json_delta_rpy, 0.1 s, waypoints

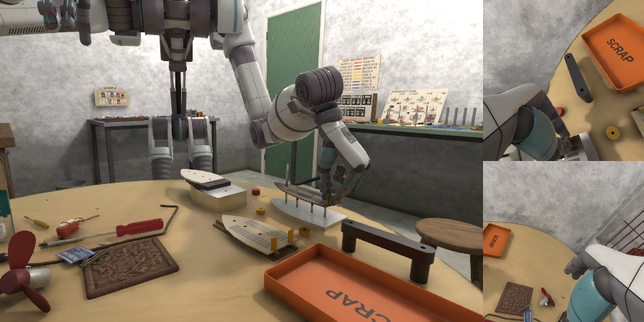R 613 -212 423, 0 0 -100, 100 0 0, 119, tips 21 -14 152, 30 130 154, 6 130 155. L 688 305 77, -25 -12 -96, -76 -59 27, 0, tips 21 -48 153, 25 -66 155, 9 -54 80. Base. Camera 1236 -54 291, -95 25 -21, 25 97 0

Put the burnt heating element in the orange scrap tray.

{"right": {"position": {"x": 0.4, "y": 0.4, "z": 0.9}, "rotation": {"roll": 0.1, "pitch": 0.0, "yaw": 0.0}}, "left": {"position": {"x": 0.4, "y": -0.1, "z": -0.2}, "rotation": {"roll": 0.1, "pitch": 0.2, "yaw": 0.1}, "thumb": {"thumb_x": 2.0, "thumb_y": -15.0, "thumb_z": -5.4}, "index": {"index_x": 2.4, "index_y": 15.7, "index_z": -6.0}, "middle": {"middle_x": 0.0, "middle_y": -1.0, "middle_z": -1.4}}, "base": {"forward": 0.3, "left": 0.1, "turn_left": 0.0}}
